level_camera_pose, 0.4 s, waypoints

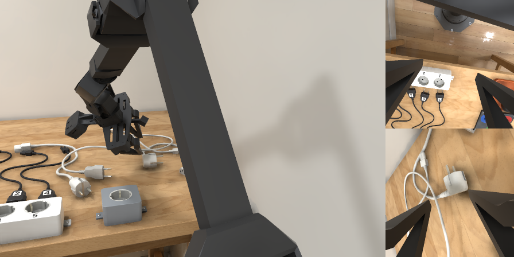R -125 296 741, 31 78 55, 13 53 -84, 47. L -454 149 322, 0 100 -3, -98 0 -21, 66. Camera 369, 1 33 95, 100 -2 0
R469574435531578555513553416047 L386537331500600497402500479066

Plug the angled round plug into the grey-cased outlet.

R472579436531574559523554419047 L386537330500600497402500479066
